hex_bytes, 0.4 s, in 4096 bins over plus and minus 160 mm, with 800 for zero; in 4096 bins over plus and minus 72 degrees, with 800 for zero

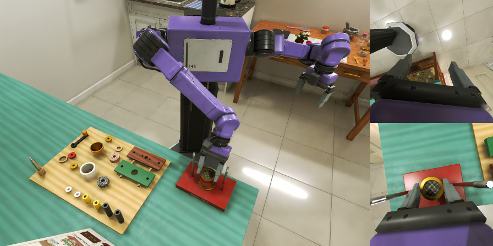R 98 661 426, -24 87 -44, -88 0 48, 57. L 510 502 685, 0 100 0, 50 0 -87, 94. Base. Camera 1553, 1 69 72, 100 -2 0

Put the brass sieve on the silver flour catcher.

7F680180F800800800426800800800800800800000800800800
